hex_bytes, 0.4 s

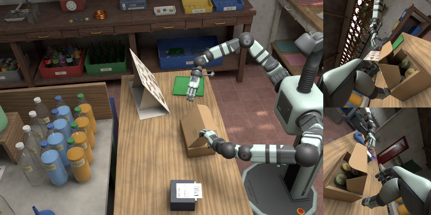R 126 1052 1288, -15 95 -28, -31 -31 -90, 61, tips 13 3 105, 18 76 105, 3 76 105, -11 76 103. L 169 1085 987, -28 87 41, 31 48 -82, 51, tips 13 -9 104, 17 -72 105, 3 -74 105, -11 -73 102. Base. Camera 2069, -3 65 76, 100 5 0

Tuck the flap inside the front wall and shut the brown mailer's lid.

87F8837879A68FEB253AA80080080080180F8007FF80F80080080080090492891BA2393A8268088027D08007FF83F80080083C800801858800800800800
